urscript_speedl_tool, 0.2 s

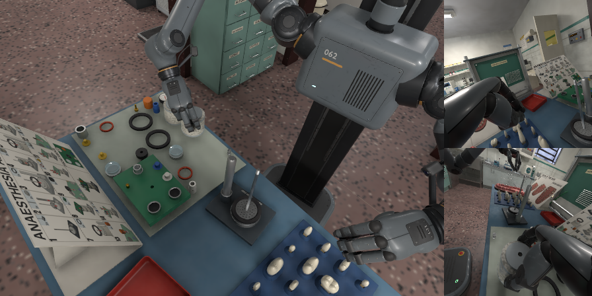R -46 626 629, 31 95 6, 19 0 -98, 65, tips 16 6 124, 27 87 125, 6 88 125, -13 41 57. L 260 487 202, -55 82 15, 77 44 46, 0, tips 16 -38 123, 24 -49 124, 6 -50 124, -13 -51 121. Base. Camera 723, 6 77 63, 100 -7 0

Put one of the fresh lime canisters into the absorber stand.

speedl(in_tool([0.014, 0.003, -0.042, 0.00, 0.00, 0.00]), a=5) # right
rq_move(121) # right
set_thumb([0.000, 0.000, 0.000]) # right
set_index([0.000, 0.000, 0.000]) # right
set_middle([0.000, 0.000, 0.000]) # right
set_ring([-0.001, 0.005, -0.004]) # right
speedl(in_tool([0.000, 0.000, 0.000, 0.00, 0.00, 0.00]), a=5) # left
rq_move(255) # left
set_thumb([0.000, 0.000, 0.000]) # left
set_index([0.000, 0.000, 0.000]) # left
set_middle([0.000, 0.000, 0.000]) # left
set_ring([0.000, 0.000, 0.000]) # left
set_base([0.000, 0.000, 0.00])
